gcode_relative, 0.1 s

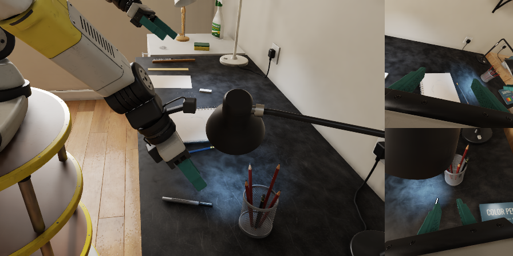R 600 -248 146, 51 -1 -86, 14 -99 10, 38. L 594 316 308, 72 -47 -50, -41 -88 24, 110. Camera 486 -770 613, 16 83 -53, 99 -17 4

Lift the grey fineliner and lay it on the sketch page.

T1 G91 G1 X-7.1 Y14.3 Z-13.5 A0.5 B-1.3 C-4.9 S37.9
T2 G91 G1 X-0.1 Y0.1 Z0.0
